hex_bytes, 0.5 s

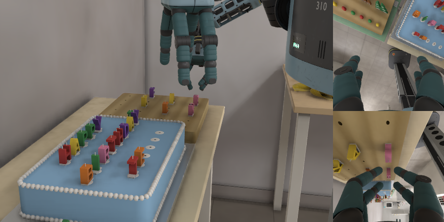R 99 347 1334, -12 80 -58, 98 0 -21, 22, tips 19 -19 131, 19 19 131, -19 18 131, -19 -19 131. L 30 129 610, 0 100 0, -20 0 98, 112, tips 19 66 131, 19 -66 131, -19 -66 131, -19 66 131. Base. Camera 1314, 0 31 95, 100 -1 0

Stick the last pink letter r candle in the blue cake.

807807805800800800CE8800800800800800800800800800800800800800800800800800800000800800800800800800800800800800800800800800800
